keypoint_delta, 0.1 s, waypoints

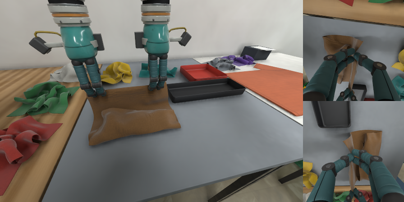R 9 158 281, 0 100 0, 22 0 -98, 0, tips 0 -7 146, 12 4 147, -12 4 147. L -146 160 251, 0 100 -1, -25 1 97, 0, tips 0 9 145, 12 -4 146, -12 -4 147. Base. Head -12 38. Camera 247, 0 61 79, 100 0 0

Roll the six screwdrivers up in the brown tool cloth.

R500501500501499499501499499t500514493i500490496m500489495 L500501500499500500500500500t500486493i500510495m500511495 B500500500 E496498
